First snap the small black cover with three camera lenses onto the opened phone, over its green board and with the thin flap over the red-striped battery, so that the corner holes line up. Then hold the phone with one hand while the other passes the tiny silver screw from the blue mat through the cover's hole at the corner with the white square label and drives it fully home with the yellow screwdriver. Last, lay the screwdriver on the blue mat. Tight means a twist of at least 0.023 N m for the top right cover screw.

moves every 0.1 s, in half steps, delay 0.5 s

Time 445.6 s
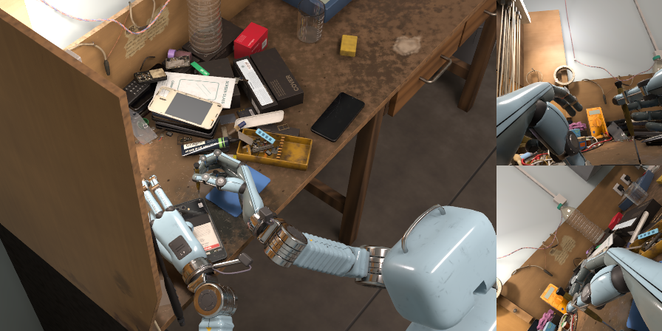C552 R473822495400497503503500600003t519575627i524594626m507594626r489608623l472611606e571874468 L457831481489560580560568457108t515470626i525345628m506345627r491437572l479439562e489860358

R500494506500478500500
R498496507500468500500
R500500508501464501500e549498553
R498500507501462501500
R498500507500462500500
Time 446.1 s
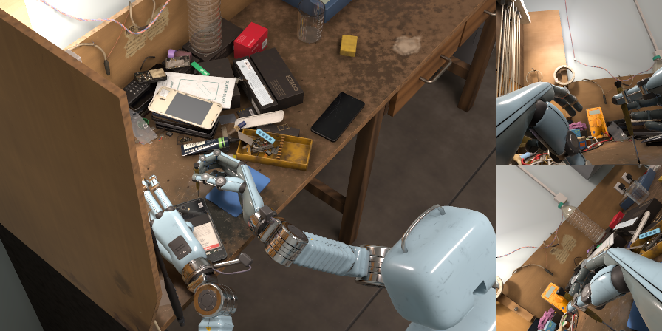C552 R473822495400497501501500600003t518575628i524594626m507594626r489608623l472611606e571874469 L457831481489560580560568457108t515470626i525345628m506345627r491437572l479439562e489860358

R498498507500462500500
R498498507500462500500
R497498506500462500500e550456563
R496498507501462499500
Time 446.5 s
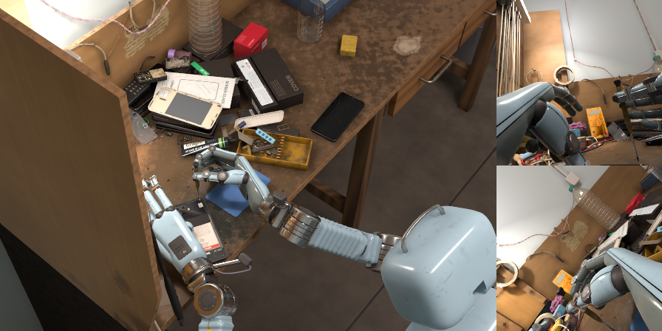C552 R472821496403497478478499597003t518575628i524594626m507594626r489608623l472611606e578874477 L457831481489560580560568457108t515470626i525345628m506345627r491437572l479439562e489860358

R496498507501462499500
R496500504500462500500
R496500504500464500500
R499498504501476499500
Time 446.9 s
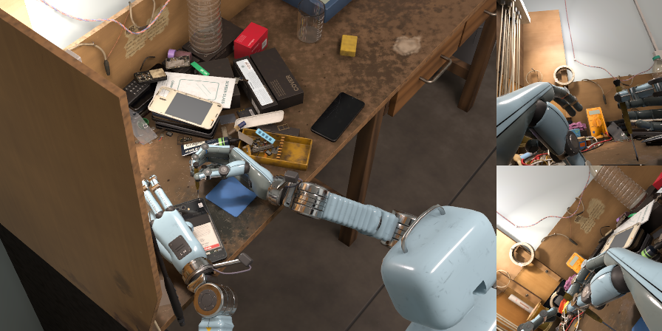C552 R472821495413496451451500587003t518575628i524594626m507594626r489608623l472611606e589870488 L457831481489560580560568457108t515470626i525345628m506345627r491437572l479439562e489860358

R501496507501486499500
R499500499501488499500
R497500497500488500500
R496500501499490499500
